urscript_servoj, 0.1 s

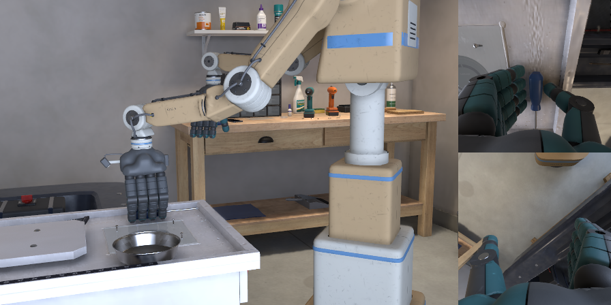R joints 50 12 47 14 -96 -84, 661 -242 187, 0 0 -100, 0 100 0, 156, tips 0 -96 181, 43 93 184, 14 93 184, -14 93 184, -43 93 184. L joints 28 20 54 20 -82 131, 545 375 28, -1 -1 -100, 71 -71 0, 38, tips 0 33 180, 43 -30 183, 14 -30 183, -14 -30 183, -43 -30 183. Torso joints 686. Camera -326 1503 415, 46 -87 -16, -88 -47 -2
servoj([0.8737, 0.2050, 0.8276, 0.2372, -1.6729, -1.4701]) # right
rq_move(0) # right
set_thumb([0.000, -0.096, 0.181]) # right
set_index([0.043, 0.093, 0.184]) # right
set_middle([0.014, 0.093, 0.184]) # right
set_ring([-0.014, 0.093, 0.184]) # right
set_little([-0.043, 0.093, 0.184]) # right
servoj([0.4856, 0.3420, 0.9363, 0.3458, -1.4397, 2.2891]) # left
rq_move(194) # left
set_thumb([0.000, 0.033, 0.180]) # left
set_index([0.043, -0.030, 0.183]) # left
set_middle([0.014, -0.030, 0.183]) # left
set_ring([-0.014, -0.030, 0.183]) # left
set_little([-0.043, -0.030, 0.183]) # left
set_torso([0.686])

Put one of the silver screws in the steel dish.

servoj([0.8731, 0.2050, 0.8286, 0.2372, -1.6733, -1.4700]) # right
servoj([0.4749, 0.3493, 0.9879, 0.3510, -1.4792, 2.2996]) # left
rq_move(193) # left
set_index([0.043, -0.031, 0.183]) # left
set_middle([0.014, -0.031, 0.183]) # left
set_little([-0.043, -0.031, 0.184]) # left
